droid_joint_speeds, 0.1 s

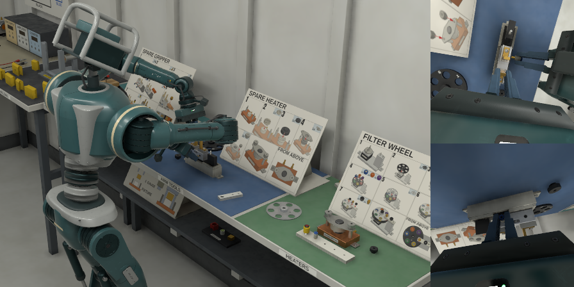R joints 83 14 -109 117 -150 90 -67, 438 -2 63, 72 1 -70, 0 100 1, 11. L joints 100 29 -109 93 -71 59 -32, 484 43 117, 0 -34 -94, -100 0 0, 11. Torso joints 444. Base. Camera -1005 -1844 1193, 59 69 -42, 77 -64 1

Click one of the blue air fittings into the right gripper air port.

[0.00, 0.00, 0.00, 0.00, 0.00, 0.00, 0.00, 1.00, 0.00, 0.00, 0.00, 0.00, 0.00, 0.00, 0.00, 1.00, 0.000, 0.000, 0.000, 0.00]
